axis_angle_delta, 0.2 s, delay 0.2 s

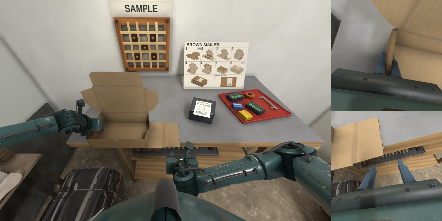R 400 -60 831, 77 -2 -63, -2 -100 1, 54. L 521 314 878, 60 0 -80, -1 -100 0, 9. Base. Head 0 42. Camera 113 0 1350, 74 0 -67, 0 -100 0

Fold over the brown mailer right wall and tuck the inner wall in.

right position: 1.6 0.0 0.8; rotation: 0.49 0.37 0.79 1.6
left position: 0.0 0.0 0.0; rotation: 0.71 -0.63 0.31 0.1; gripper: 0.0
base: 0.0 0.0 0.0
